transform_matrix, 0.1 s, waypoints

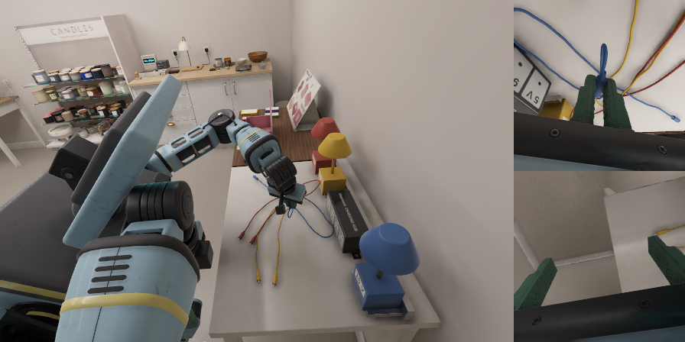R 342 -128 1053, 0 0 -100, 0 100 0, 110. L 565 242 897, 18 32 -93, -87 50 1, 11. Base. Camera 493 -378 1484, -4 82 -57, 100 -1 -9
right matrix: -1.000 0.000 0.001 0.342 0.000 1.000 -0.001 -0.128 -0.001 -0.001 -1.000 1.053; gripper: 0.110
left matrix: -0.464 -0.868 0.179 0.565 -0.805 0.497 0.324 0.242 -0.370 0.006 -0.929 0.897; gripper: 0.011
base: 0.000 0.000 0.000

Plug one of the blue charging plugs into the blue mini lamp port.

right matrix: -1.000 0.000 0.000 0.342 0.000 1.000 0.000 -0.128 0.000 0.000 -1.000 1.053
left matrix: -0.583 -0.780 0.228 0.584 -0.723 0.626 0.292 0.191 -0.370 0.006 -0.929 0.897; gripper: 0.000
